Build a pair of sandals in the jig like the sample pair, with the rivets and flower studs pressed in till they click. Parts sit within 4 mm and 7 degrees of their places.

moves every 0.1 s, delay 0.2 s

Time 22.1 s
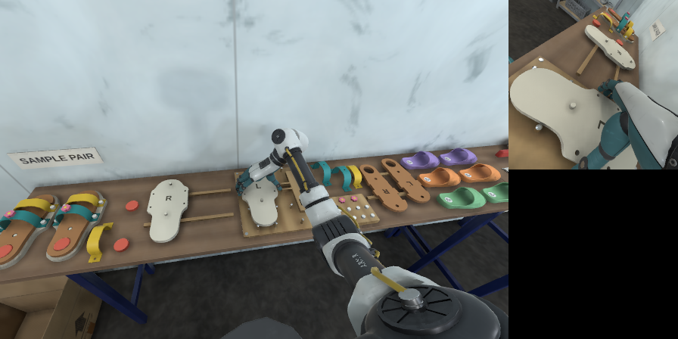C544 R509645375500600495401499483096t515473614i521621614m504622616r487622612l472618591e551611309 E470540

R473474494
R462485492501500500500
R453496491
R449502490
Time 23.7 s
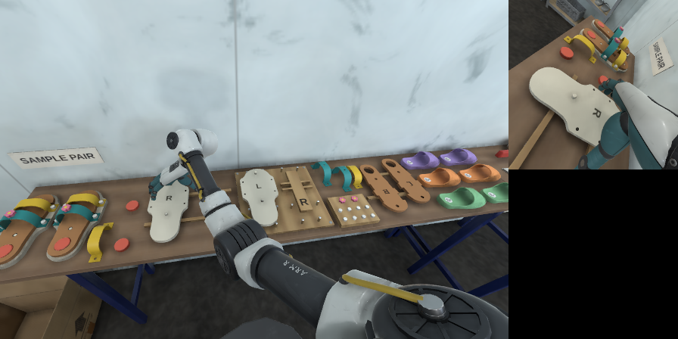C544 R436642363501600499401501483096t515470612i521623613m504624614r487624610l471620589e493603301 E470540

R496508498501500501500
hold
hold
hold
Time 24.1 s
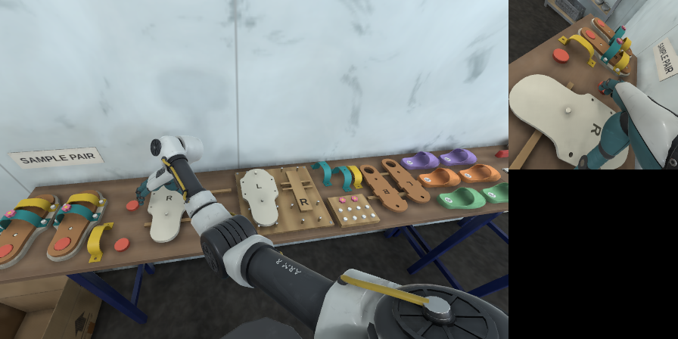C544 R430646362500600500401500483096t515470612i521623613m504624614r487624610l471620589e491602300 E470540

hold
R500505499
R501512499
R501514499500501500500
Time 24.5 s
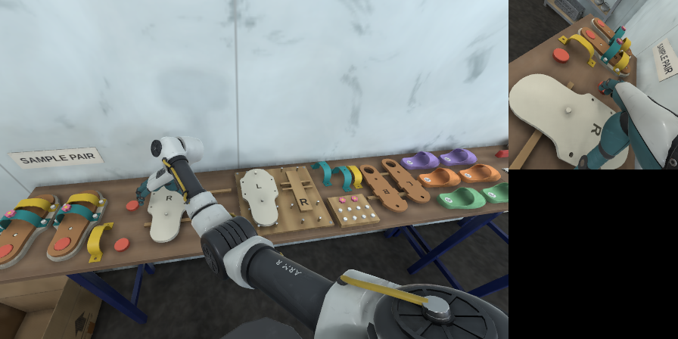C544 R430647362500600500401500483096t515470612i521623613m504624614r487624610l471620589e491602300 E470540

R501511499
R500506499
hold
hold
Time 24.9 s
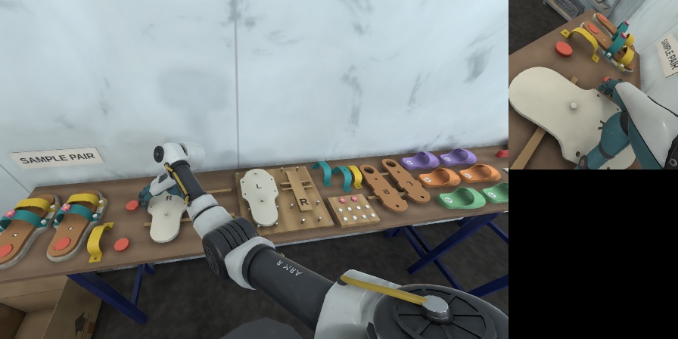C544 R431652362500600500401500484096t515470612i521623613m504624614r487624610l471620589e492603300 E470540

Rt500504502i500494504m500495504r500494504l501494505
Rt500510506i500488508m500489508r500488508l501489510
Rt500511507i500488508m500488508r500488508l501489509
Rt500506505i500493505m500489507r500489507l500491507
Rt500503502i500498500m500501498r501500500l501500500
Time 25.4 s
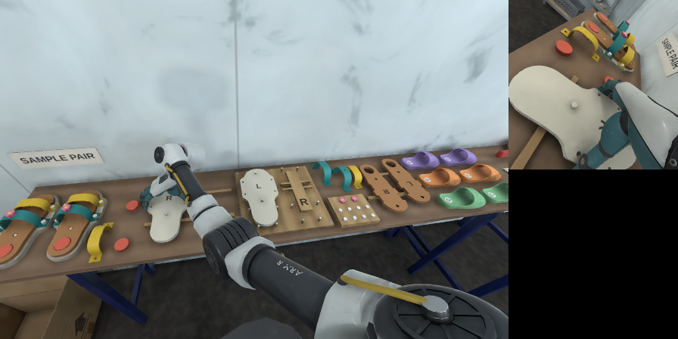C544 R431652363500600500401500484096t515474614i521618617m504618619r487617615l471613596e492603300 E470540

Rt500511504i500496500m500501497r500499500l500502498
R501501498t500519507i499493501m500500497r500501499l500503498
Rt499516506i499490503m500496500r500497501
Rt498519506i500483507m500489504l500496503
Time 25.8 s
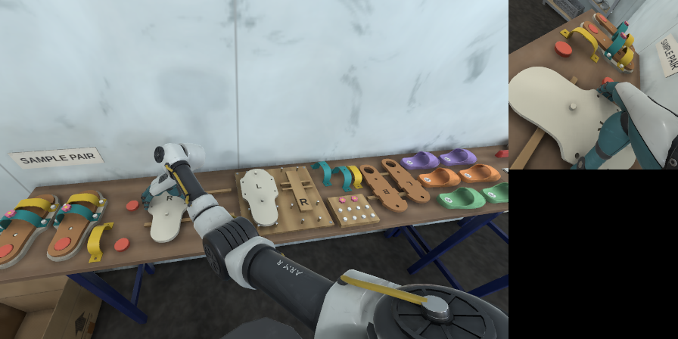C544 R431652363500600500401500484096t516476617i521617617m504618618r487617616l472610598e492603300 E470540

Rr501495502
Rt499519506m501490504
hold
R500495499
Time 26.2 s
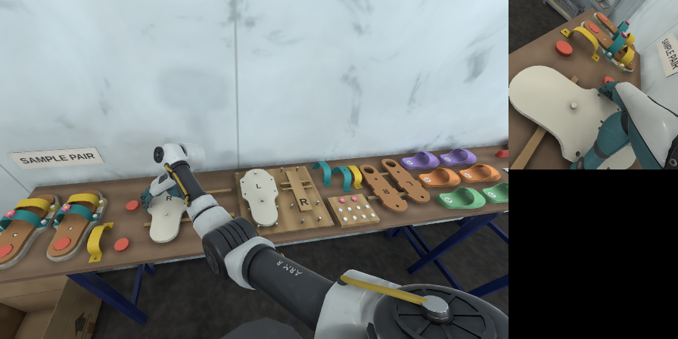C544 R431652363500600500401500484096t515477617i521617618m504616620r487616616l472607601e492603300 E470540

R500486498
R506479500
R517480502
R532486505t497519505
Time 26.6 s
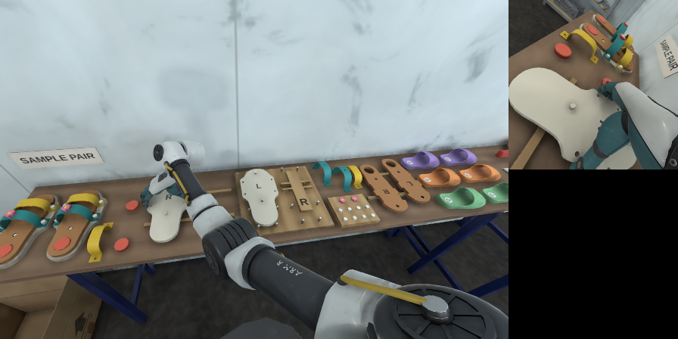C544 R431647362500600500401500484096t516477617i522616618m504616620r488616616l472607601e492603300 E470540

R544490506
R552493508
R554494508
R553494508
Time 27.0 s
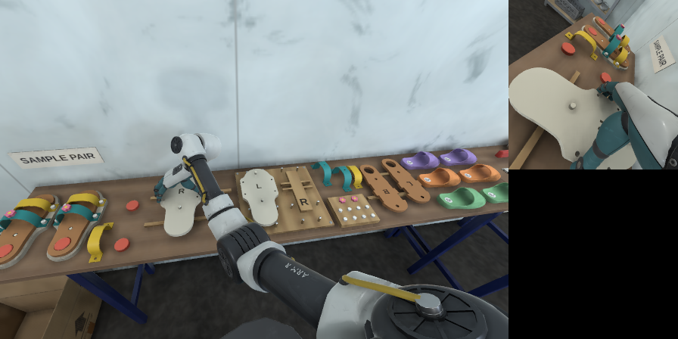C544 R451643366500600500401500484096t516477617i522617618m504617620r488617616l472607601e502610301 E470540

R554494508
R554494508t497517505i499483506
R554494508
R554494508
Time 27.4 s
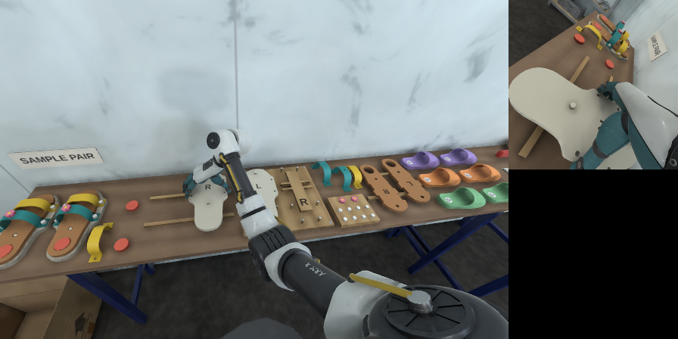C544 R471642369500600500401500484096t516477617i522617618m504617620r488617616l472607601e519615304 E470540

R553493508
R553494508
R554494508
R554494508
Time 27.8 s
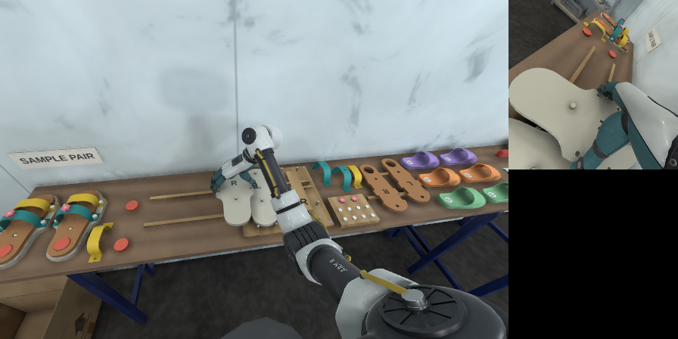C544 R493640373500600500401500484096t515477617i521617618m504617620r488617616l472607601e539615307 E470540

R554493508
R554494508t496516505i500483506
R554494508
R554494508
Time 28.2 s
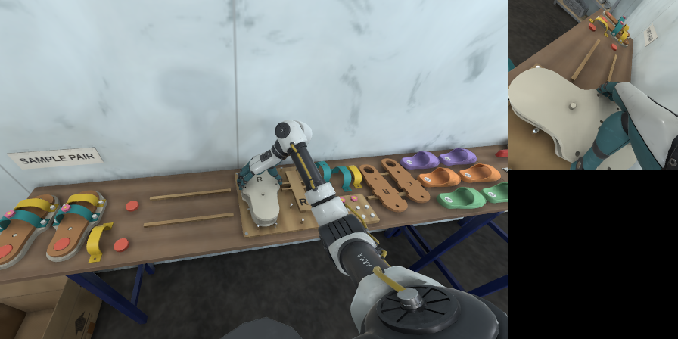C544 R518638377500600500401500484096t515477617i522616618m504617620r488617616l472607601e559609309 E470540

R553493508
R550496507
R542502506
R529508504500500499500t499516505r500495502
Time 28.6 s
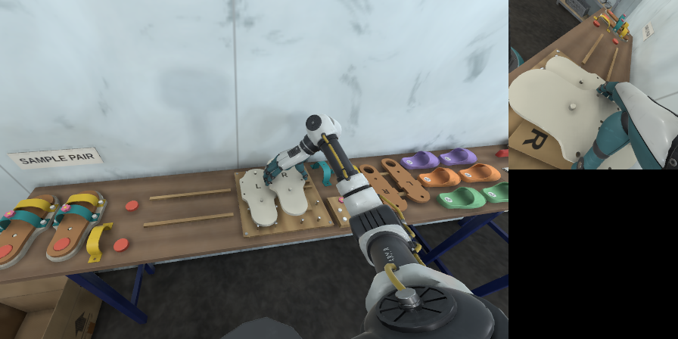C544 R537637380500600500401500484096t514477617i522616618m504616620r488617616l472607601e573600310 E470540

R515512501
R504511499
hold
hold
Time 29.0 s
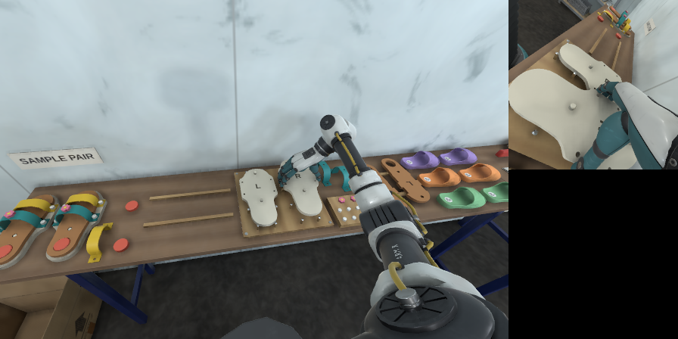C544 R545641381500600500401500484096t515477617i522616618m504616620r488617616l472607601e574599310 E470540

hold
R500498498
Rt499515505r499496502
R500501499498501500500t499513504i499484506m500492502
R500504500495501501500t499511504i499485506
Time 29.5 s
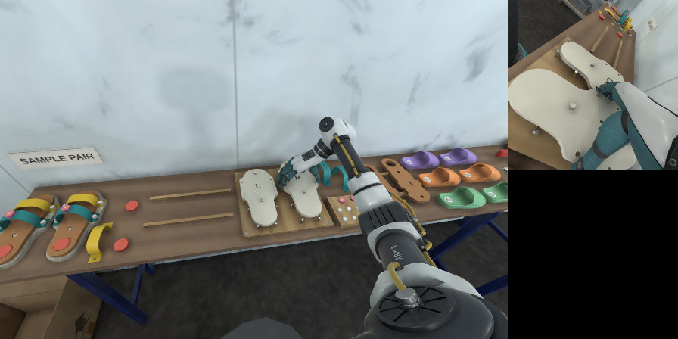C544 R546642381501600500401501484096t515477617i522616618m504616620r488617616l472607601e574599310 E470540

R499507499t498511503i499485505r500495502
R499507499t498510503
R500506498i500486505
R499504498t497509503
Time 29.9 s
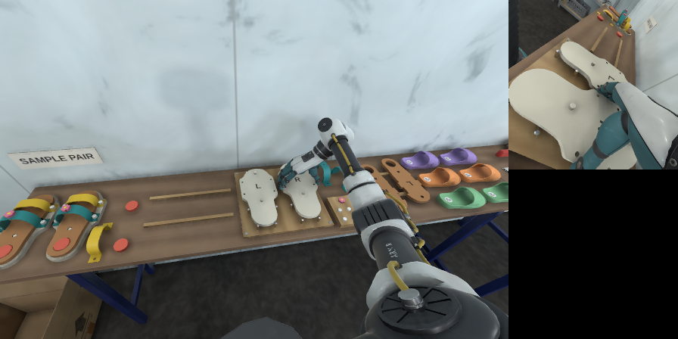C544 R546646381500600495401499485096t516477617i521616618m504616620r487616617l472607601e571600311 E470540

R499504498
R499503499
R499501499
Rt497508502
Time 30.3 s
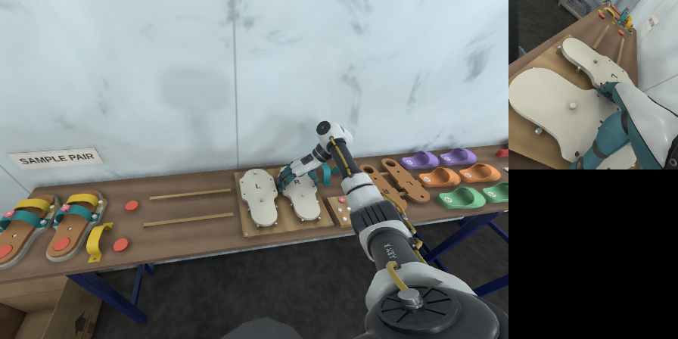C544 R545648381500600495401499485096t516476617i522616618m504616620r487616617l472607601e570600311 E470540

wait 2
Rt497504502i500493503m500496501r500498501
Rt500499500i500499500m500499500r500499500
Rt500498499i500502499m500502499r500502498l500502498
R500499498t503496498i500504497m500504497r500504497l500504497
Rt501495496i500505496m500506495r500507495l500510492
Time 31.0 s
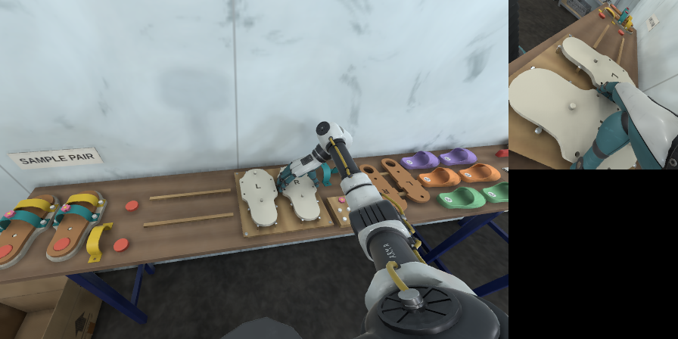C544 R545648382500600495401499485096t515475617i522617618m504617620r488617616l472607601e569600312 E470540

Rt500496496m500504496r500505496l500510492
Rt497500498i499501498m500502498r500502498
Rt498502500i499500500
Rl500501499
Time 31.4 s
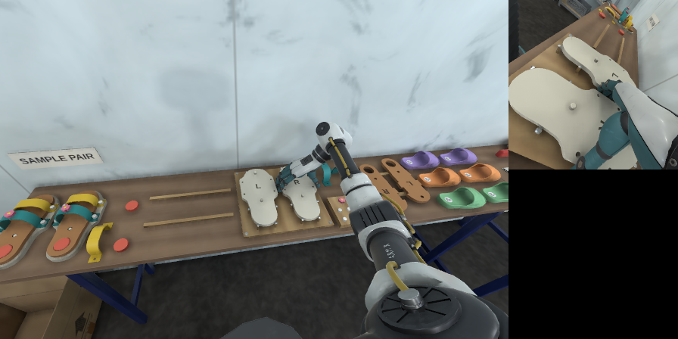C544 R545648381500600495401499485096t516470612i522622614m504622615r488623611l472617592e570601311 E470540

Rt500502501m500499500
Ri500499501
Ri500499500
hold
R500496499
R500488499
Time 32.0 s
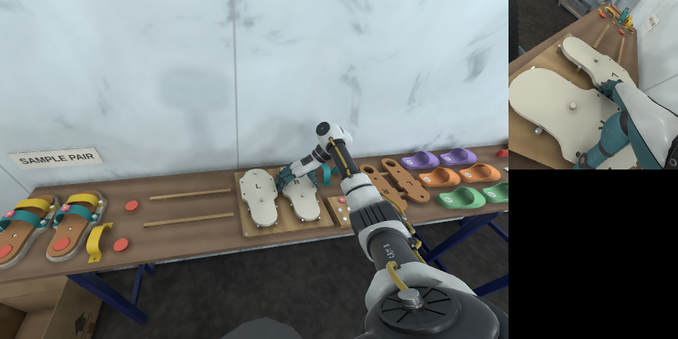C544 R545648381500600495401499485096t515473613i521621615m504621615r488623612l472618591e570600311 E470540

R501479499500501500500
R505478500500507499500
R508482502500514499500
R510486503500519500500
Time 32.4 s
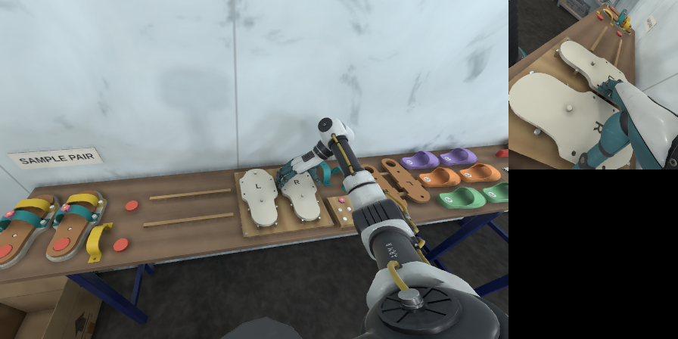C544 R547641382500600495400500492096t515473614i521621614m504621615r488623612l472618591e573599311 E470540

R510488504500520500500
R510489505500519500500
R510489505501519500500
R510489504501519500500
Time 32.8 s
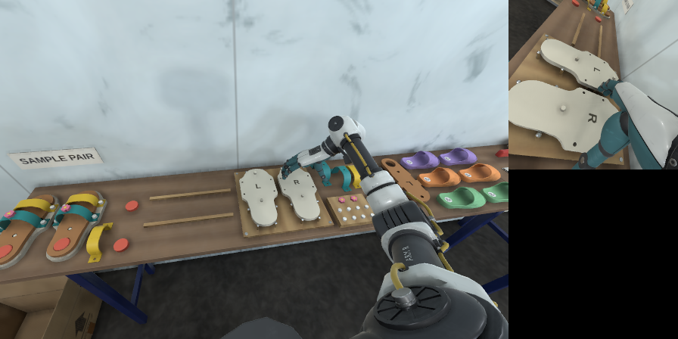C544 R551638384499600495401500516096t515473614i521621614m504621615r488623612l472618591e582596307 E470540

R511489504500520499500
R510489504500519499500
R510490504501517499500
R508492502501513500500
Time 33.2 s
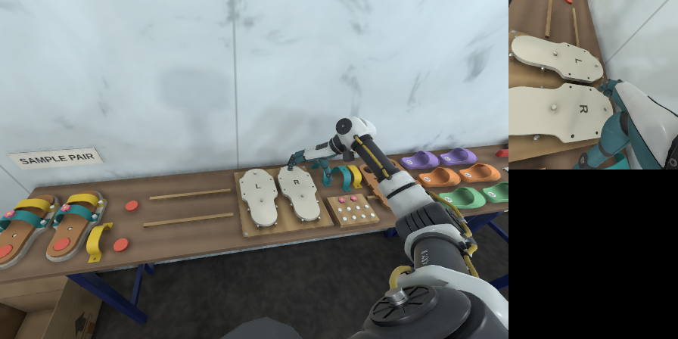C544 R556633387499600496411501546096t515473614i521621614m504621615r488623612l472618591e591590302 E470540

R504494501500509500500
R502496500500505500500
hold
hold
